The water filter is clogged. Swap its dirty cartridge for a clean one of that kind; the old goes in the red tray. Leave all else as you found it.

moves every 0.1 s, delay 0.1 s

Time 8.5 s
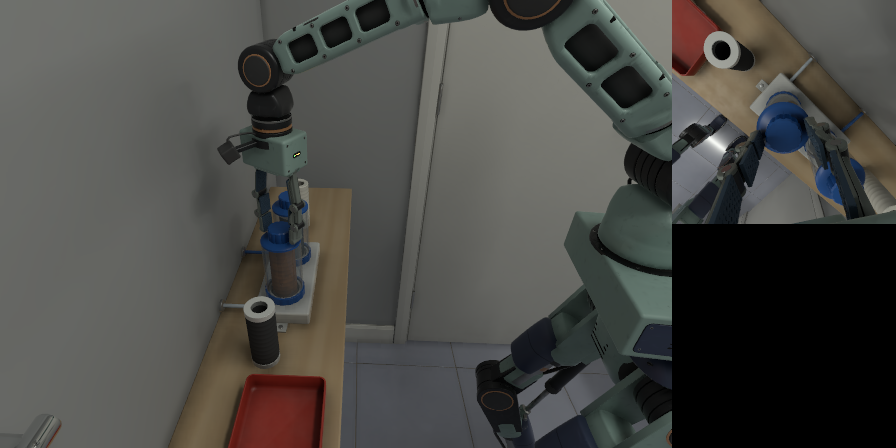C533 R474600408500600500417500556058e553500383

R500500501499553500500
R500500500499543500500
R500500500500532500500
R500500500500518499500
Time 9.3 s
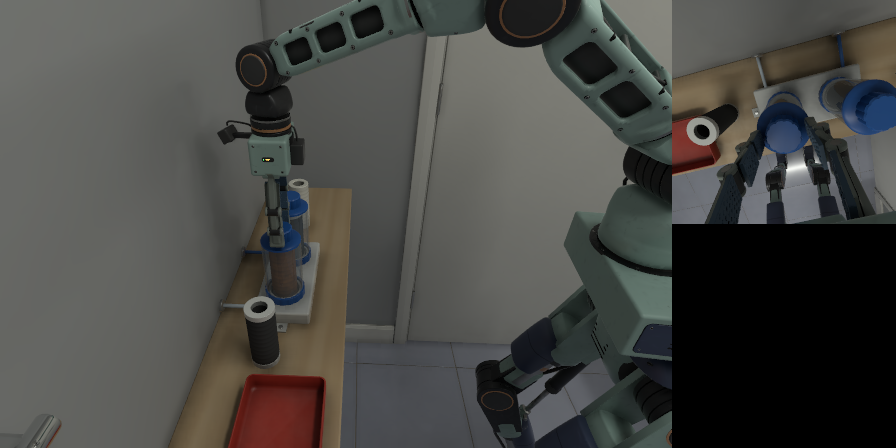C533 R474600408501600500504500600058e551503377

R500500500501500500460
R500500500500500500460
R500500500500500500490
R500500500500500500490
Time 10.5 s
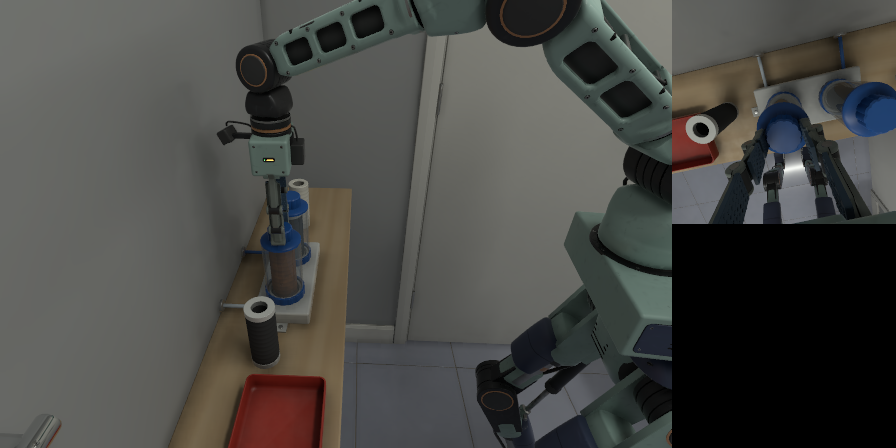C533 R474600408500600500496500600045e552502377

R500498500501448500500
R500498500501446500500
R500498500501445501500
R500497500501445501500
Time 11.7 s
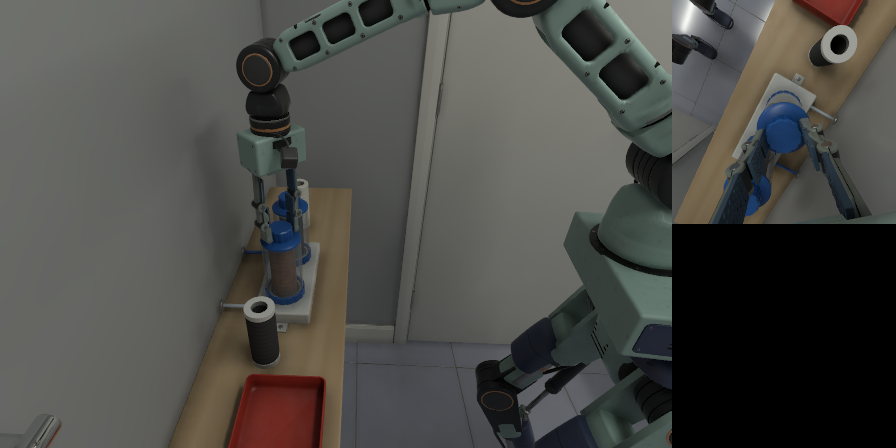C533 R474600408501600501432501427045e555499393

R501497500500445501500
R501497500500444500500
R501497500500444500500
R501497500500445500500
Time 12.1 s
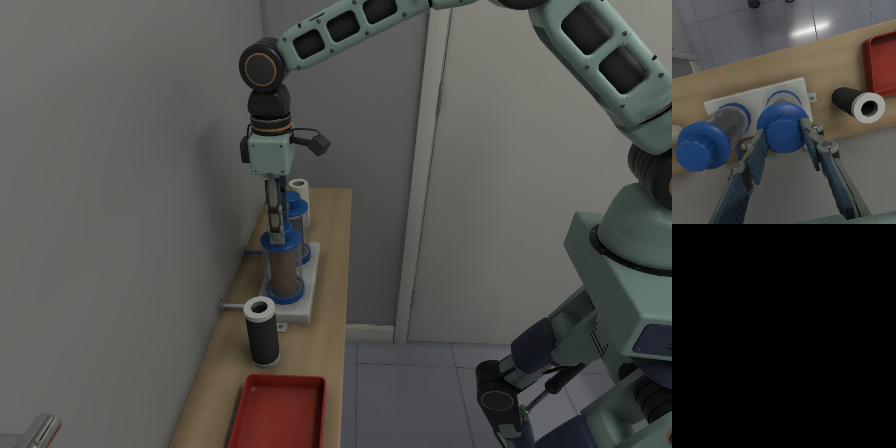C533 R474600408500600500507500400045e556499398

R501497500500445500500
R501497501500444500500
R501497501500445500500
R501497501501446500500
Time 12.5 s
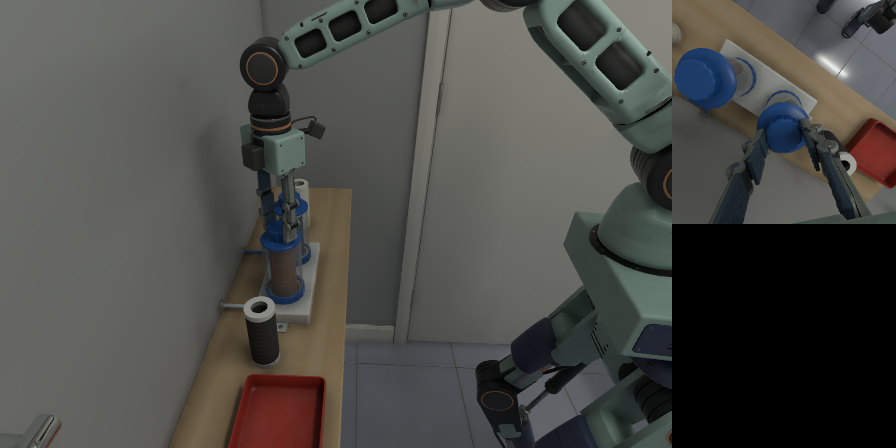C533 R474599408500600500572500430045e557500404

R501497501501445501500
R501497501501445501500
R501497501500446501500
R501497501500445501500
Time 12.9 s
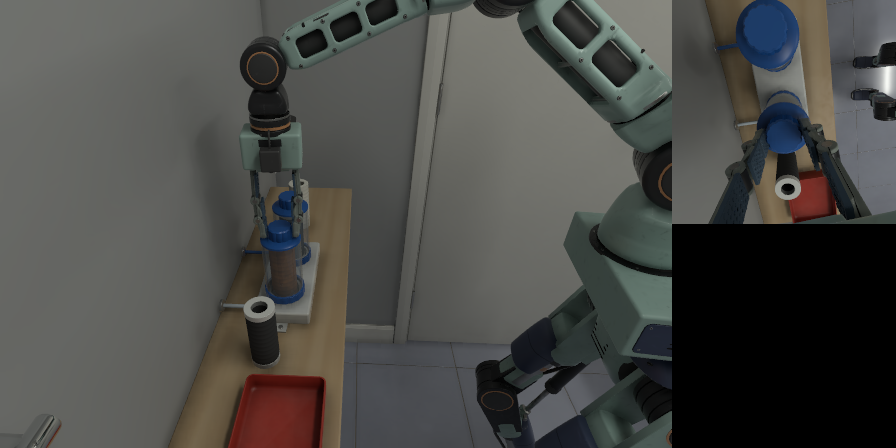C533 R474599407501600500599499515045e557501409

R501497501500445501500
R501497501500445501500
R501497501500446501500e503506516
R501497501500456501500
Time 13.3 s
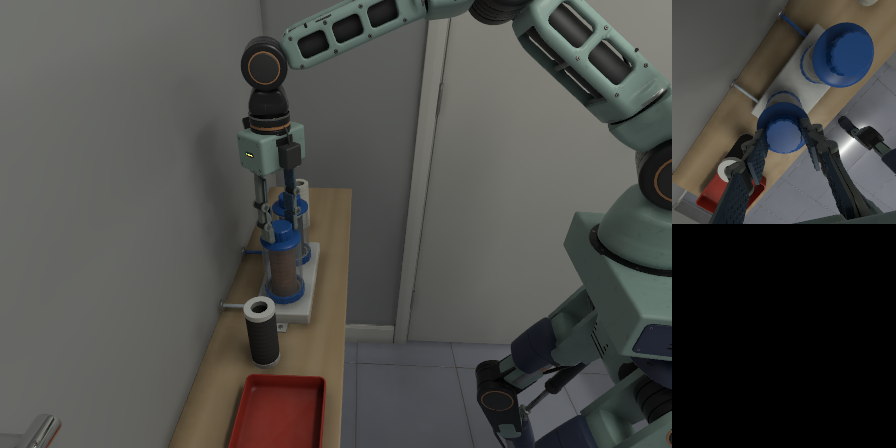C533 R474599407501600500556499583045e557503415

R501497501500468501500
R501497501500483501500
R501497501500494500500
R501497501500499500500
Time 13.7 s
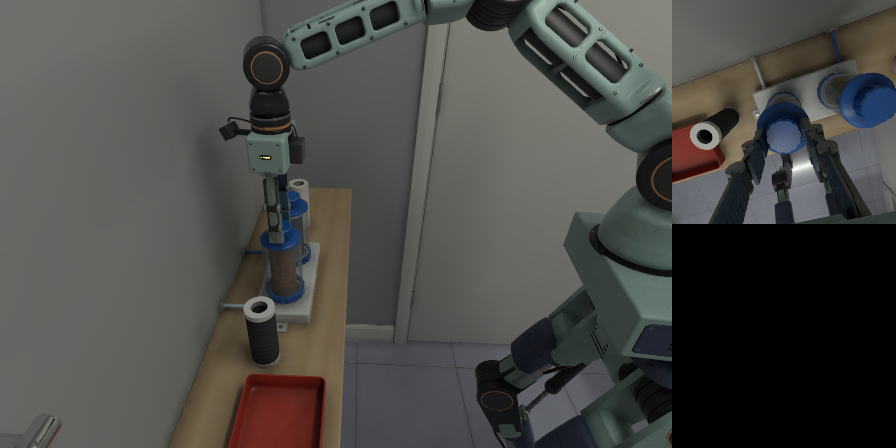C533 R474599408500600500510500600045e558505419

hold
R501497501500501500512
hold
hold
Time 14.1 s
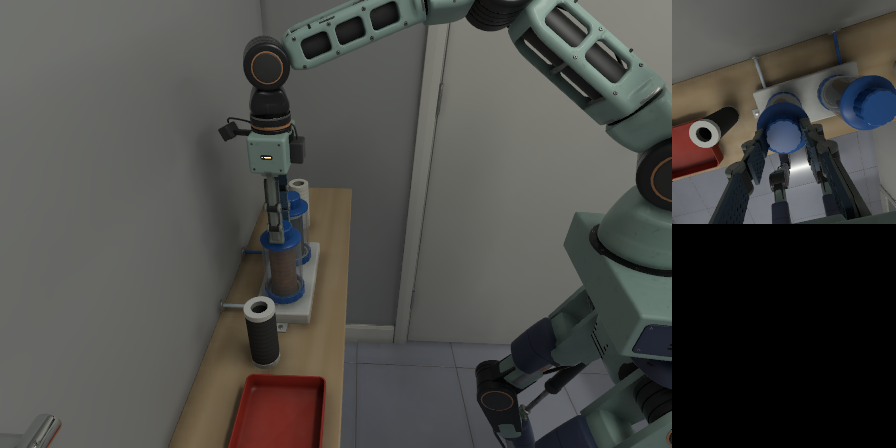C533 R474599408500600500508500600046e558505419

hold
R500501499500502500500
R500501499500513500500
R500501499500526500500
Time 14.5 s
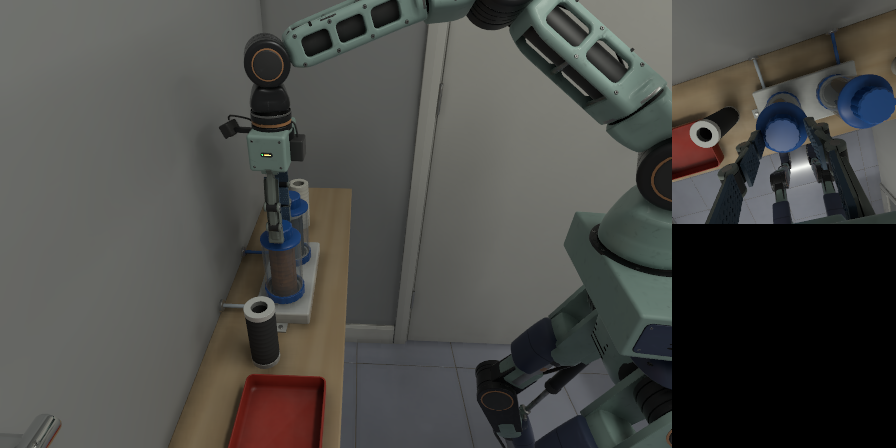C533 R474598408500600500510500599057e558505419

R500500499499540500500
R500500500499549500500
R500500500500552500500
R500500500500552500500
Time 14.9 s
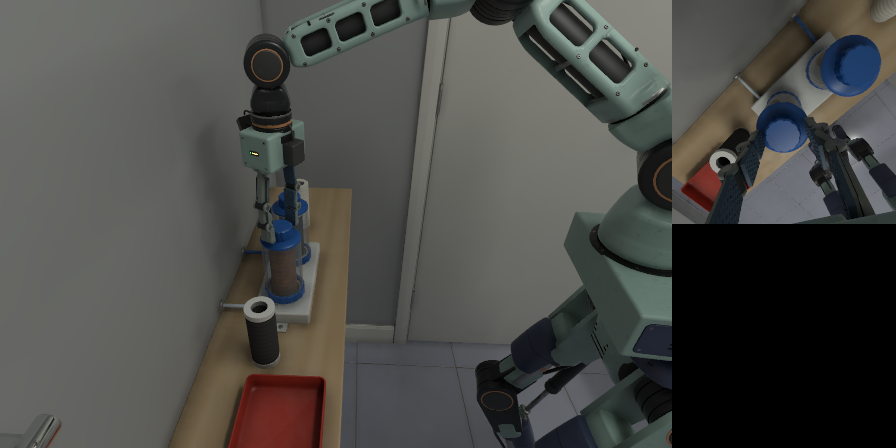C533 R474598408500600500560500580057e558503415

R500500499499552500500
R500500500499553500500
R500500500500552499500
R500500500500552499500
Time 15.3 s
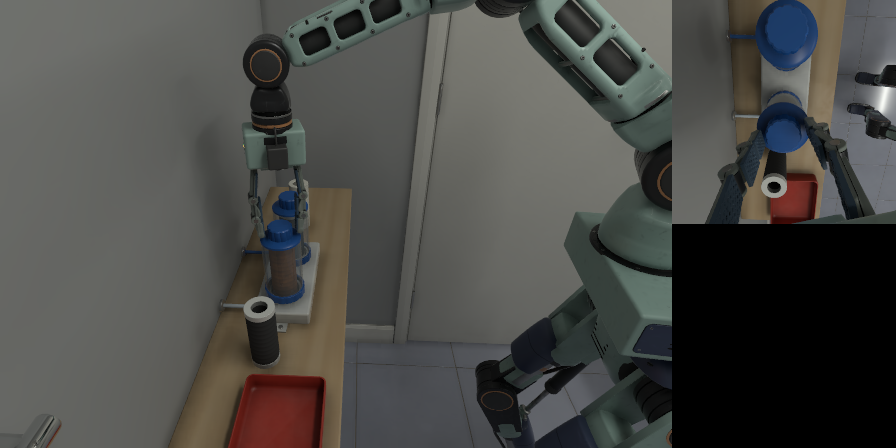C533 R474598408500600500599500514057e558501410

R500500500500552500500
R500500500499553500500
R500500500499553500500
R500500500500553500500
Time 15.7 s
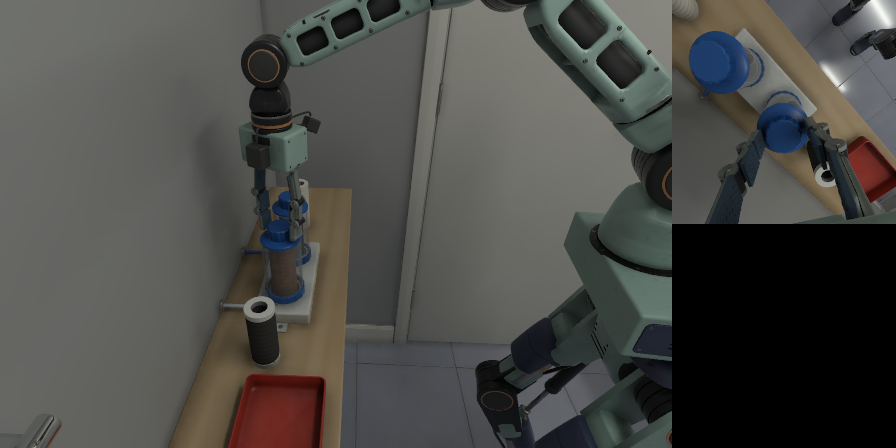C533 R474598408500600500580500440057e557499404

R500500500500552500500
R500500500499552500500
R500501500499553500500
R500500500500553500500
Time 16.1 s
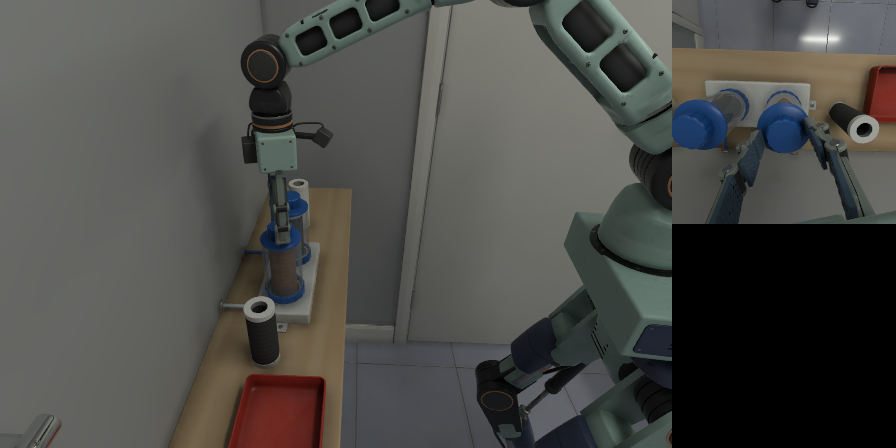C533 R474599408500600500524500403057e557498399

R499500500500552499500
R499500500499553500500
R500501500499552500500
R501500500500552500500
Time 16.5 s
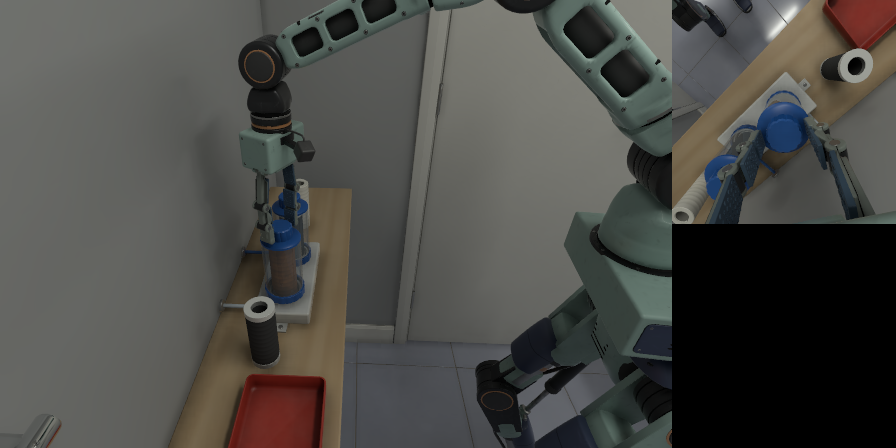C533 R474599408500600500440500420057e556498393

R500500500500553500500
R500500499499552500500
R500500500499552500500
R500501500500552500500
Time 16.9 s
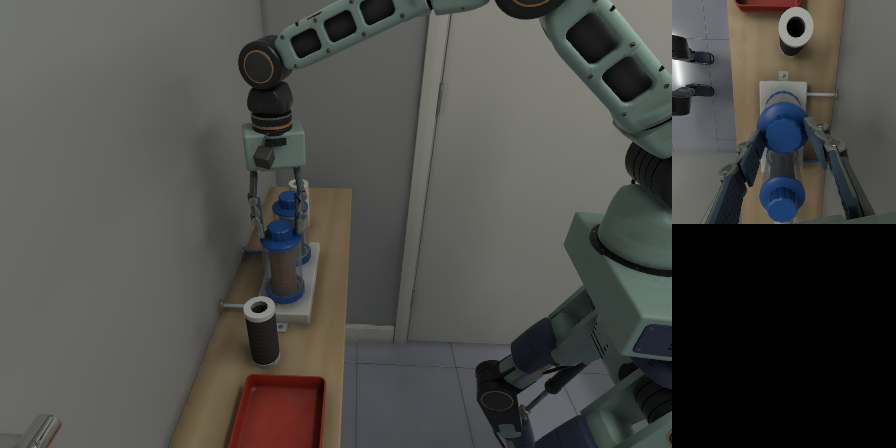C533 R474599408500600500401500486057e555499388

R500501500500553499500
R500501500499552499500
R500500500499552500500
R500500500500552500500
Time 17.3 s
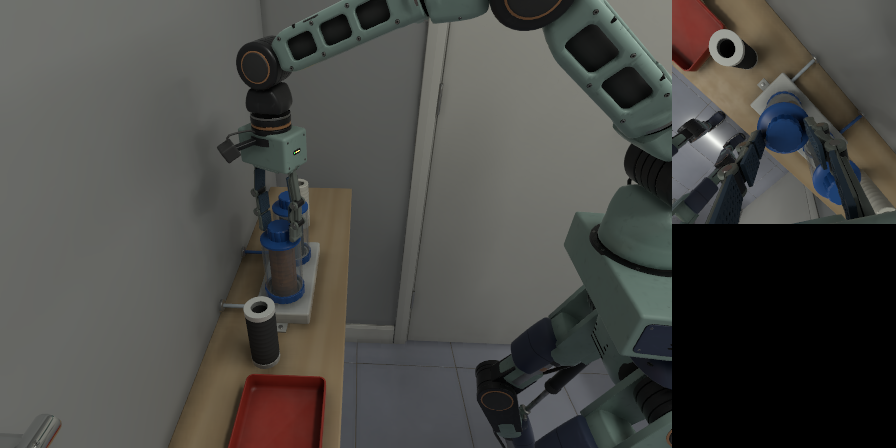C533 R474599408500600500421500561057e553500383

R500500500500552500500
R500501500500550500500
R500500500500543500500
R500500500500532500500
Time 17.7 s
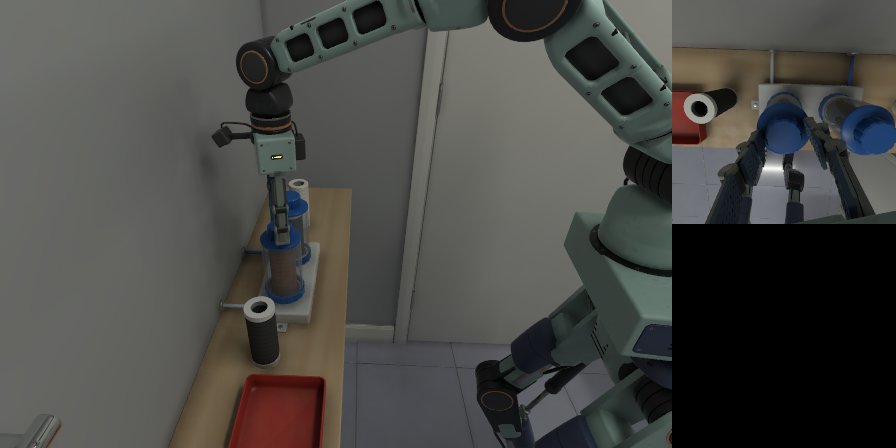C533 R474599408500600500476500597057e552502378

R500500500500517500500
hold
hold
R500500500500500500460
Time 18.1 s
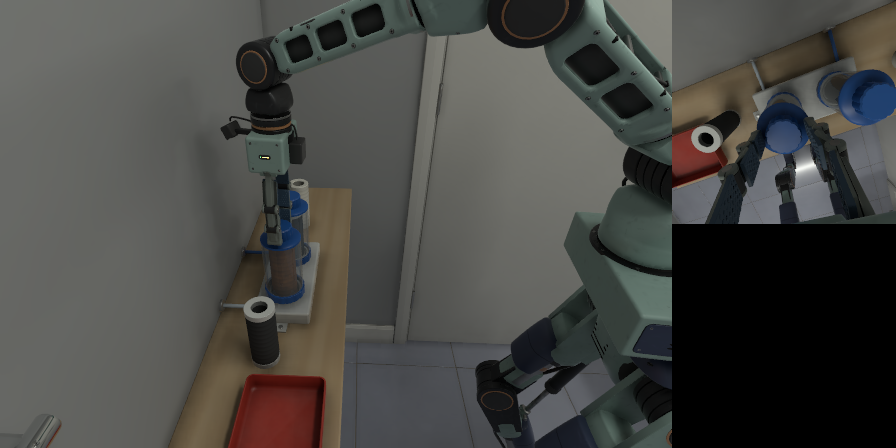C533 R474599408500600500515500599057e552503376

R500500500500500500460
R500500500500500500460
R500500500500499500460
R500500500500499500490
